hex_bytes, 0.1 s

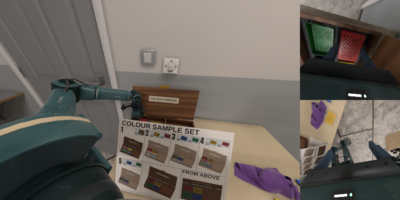R 502 132 -115, -1 100 0, 50 0 -87, 110. L -74 502 498, 5 100 4, 17 -5 98, 64. Base. Head 40 33. Camera 547, 0 55 84, 100 0 0

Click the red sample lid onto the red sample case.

8008008008008008000007FE8018068208187F87DC800800800800800
